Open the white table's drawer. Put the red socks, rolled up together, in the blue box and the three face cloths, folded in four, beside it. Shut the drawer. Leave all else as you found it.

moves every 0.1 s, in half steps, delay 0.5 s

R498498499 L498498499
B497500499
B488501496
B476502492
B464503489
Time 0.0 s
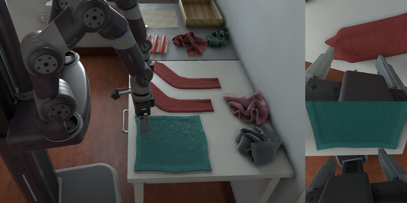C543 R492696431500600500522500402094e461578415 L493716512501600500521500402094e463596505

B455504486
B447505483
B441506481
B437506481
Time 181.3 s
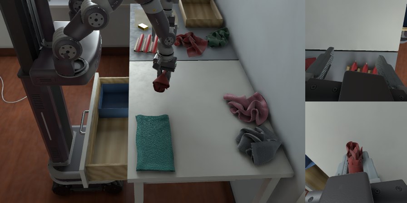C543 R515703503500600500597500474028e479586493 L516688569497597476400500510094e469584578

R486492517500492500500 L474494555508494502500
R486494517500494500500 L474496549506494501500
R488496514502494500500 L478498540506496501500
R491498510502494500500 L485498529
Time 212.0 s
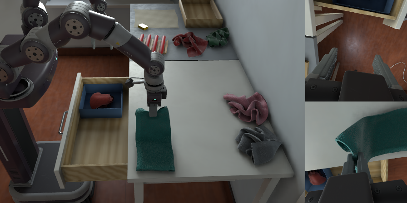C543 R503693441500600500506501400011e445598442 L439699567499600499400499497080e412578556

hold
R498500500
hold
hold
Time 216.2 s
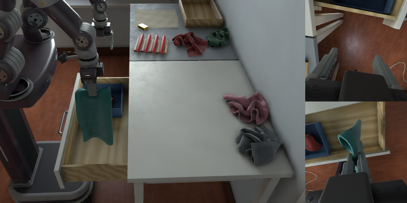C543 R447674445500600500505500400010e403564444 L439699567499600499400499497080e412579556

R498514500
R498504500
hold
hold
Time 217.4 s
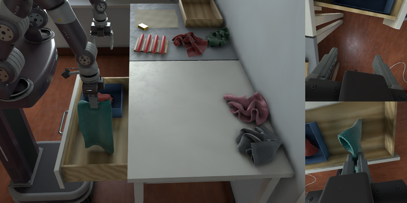C543 R447689447500600501505501400010e414570445 L439699567499600499400499497080e412579556

hold
hold
hold
hold
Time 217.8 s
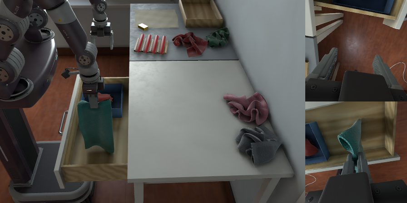C543 R447689447500600501505501400011e414570445 L439699567499600499400499497080e412579556

hold
hold
hold
hold
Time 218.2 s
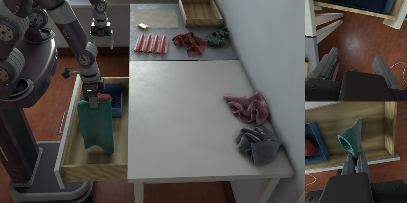C543 R447689447500600501505501400011e414570445 L439699567499600499400499497080e412579556

hold
hold
hold
hold
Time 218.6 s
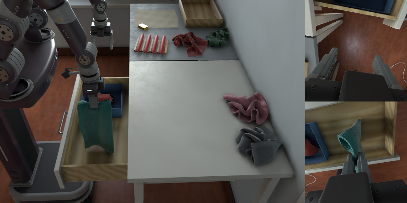C543 R447689447500600501505501400011e414570445 L439699567499600499400499497080e412579556

hold
hold
hold
hold
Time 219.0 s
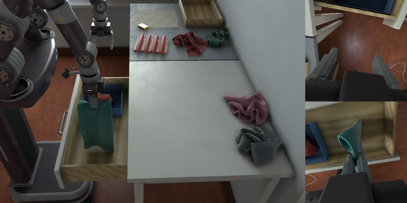C543 R447689447500600501505501400011e414570445 L439699567499600499400499497080e412579556

hold
hold
hold
R499504504496500499500
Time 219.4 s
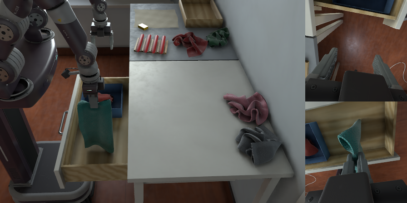C543 R447689447500600501505501400011e414570445 L439699567499600499400499497080e412579556

R500514510494500501500
R498522516490500500500
R499524520488500499500
R498526526490500498500
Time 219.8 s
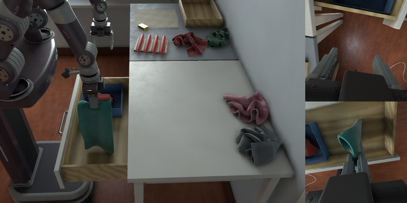C543 R447689447500600501505501400011e414570445 L439699567499600499400499497080e412579556

R497528530492500498500
R496528532492500500500
R496526534494500499500
R497526536496500499500
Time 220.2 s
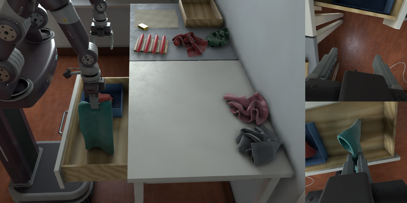C543 R447692449500600496505496400010e417571448 L439699567499600499400499497080e412579556

R497526536496500499500
R496528534
R496528534
R498526534
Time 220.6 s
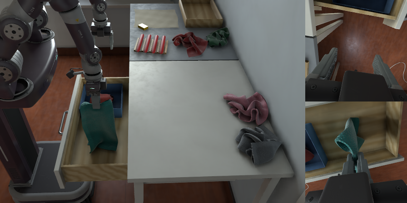C543 R447699456500599488505488401010e423576456 L439699567499600499400499497080e412578556

R496528534
R496528536504500499500
R497528536
R496528536506500501500
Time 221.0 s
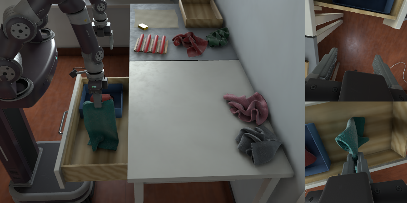C543 R446705464501599485505485401010e426581464 L439699567499600499400499497080e412578556

R497528536508500500500
R498526534508500500500
R497524530506500499500
R496518524506500499500
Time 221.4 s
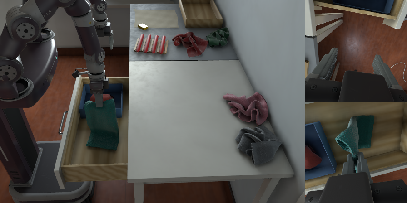C543 R446712473501599486505486401010e429588473 L439699567499600499400499497080e412578556

R496512518
R498506508
hold
hold
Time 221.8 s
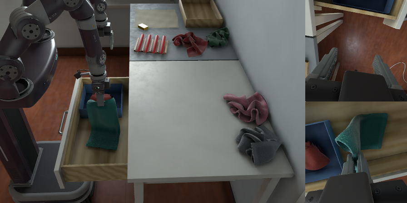C543 R445718480500599490505490401010e431593477 L439699567499600499400499497080e412578556

hold
hold
hold
hold
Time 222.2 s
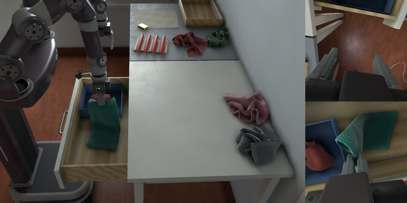C543 R445721484500600492505492400010e432595480 L439699567499600499400499497080e412578556

R503506497504504501500
R510512494506508499500
R514518491509514498500
R516522492510516500500
R513522491512518501500
R509520488513518499500
R506518483513512497500
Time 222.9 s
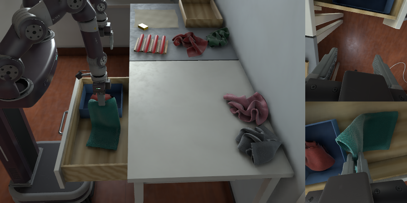C543 R446721484500600493504493400010e433596479 L439699567499600499400499497080e412579556

R503514480515506497500
R495512476517502498500
R491514469517500498500
R489516467517498498500
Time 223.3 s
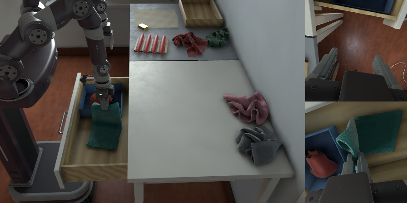C543 R449726482499600500492500400010e438600476 L439699567499600499400499497080e412578556

R489518467517498498500
R491518469515500497500
R493518470515500497500
R493520470513500497500
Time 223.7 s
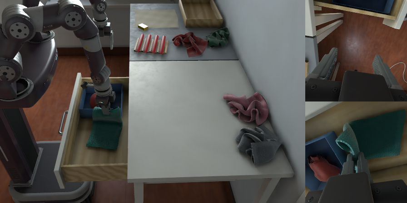C543 R450730478501600510486510401010e433605465 L439699567499600499400499497080e412578556

R495522470513500497500e496528464
R494524472513500497500e504528466 Le498502500
R496524474513500497500e506530468 Le502500500
R495524476511500496500e509530469 Le506498501
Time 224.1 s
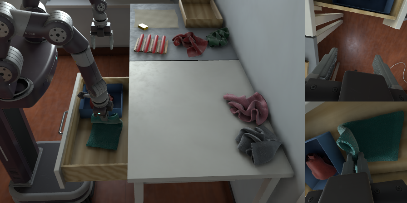C543 R449734471503597522487522403011e425612453 L439699567499600499400499497080e412579556

R495528476509500498500e513530470 Le506498501
R497530479509500498500e515530473
R496528483507502498500e514530477 Le498502500
R497526485504502499500e513526480 Le502500500
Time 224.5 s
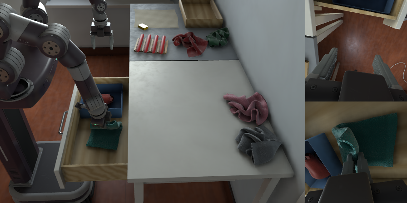C543 R448739465504594532487533406011e423619445 L439699567499600499400499497080e411579556

R498520489e513520489
R498514493e508514494 Le502500500
R497506497
hold
